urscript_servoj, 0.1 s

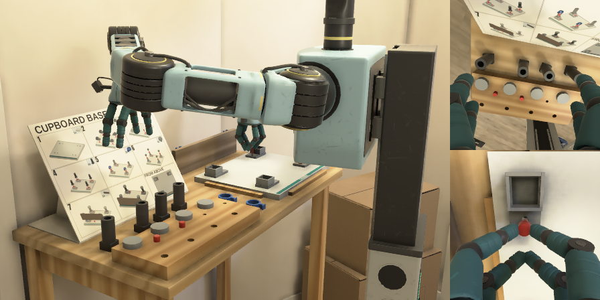R joints 78 82 -92 87 -91 75 15, 433 -510 32, 0 0 -100, -98 18 0, 9, tips 19 -13 131, 19 12 130, -19 5 130, -19 -6 130. L joints 97 31 -85 86 -84 99 -35, 513 122 208, 0 0 -100, 0 -100 0, 112, tips 19 66 131, 19 -66 131, -19 -66 131, -19 66 131. Torso joints 737. Base. Camera -163 1160 512, 37 -89 -27, -92 -38 0
servoj([1.3573, 1.4364, -1.6052, 1.5136, -1.5871, 1.3168, 0.2579]) # right
rq_move(235) # right
set_thumb([0.019, -0.013, 0.131]) # right
set_index([0.019, 0.012, 0.130]) # right
set_middle([-0.019, 0.005, 0.130]) # right
set_ring([-0.019, -0.006, 0.130]) # right
servoj([1.6975, 0.5431, -1.4800, 1.4957, -1.4740, 1.7337, -0.6056]) # left
rq_move(0) # left
set_thumb([0.019, 0.066, 0.131]) # left
set_index([0.019, -0.066, 0.131]) # left
set_middle([-0.019, -0.066, 0.131]) # left
set_ring([-0.019, 0.066, 0.131]) # left
set_torso([0.737])
set_base([0.000, 0.000, 0.0000])

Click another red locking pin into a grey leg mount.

servoj([1.3517, 1.4316, -1.6078, 1.5066, -1.5865, 1.3091, 0.2556]) # right
rq_move(255) # right
set_thumb([0.019, -0.003, 0.127]) # right
set_index([0.019, -0.004, 0.123]) # right
set_middle([-0.019, -0.009, 0.123]) # right
set_ring([-0.019, 0.009, 0.123]) # right
set_base([0.000, 0.000, 0.0001])
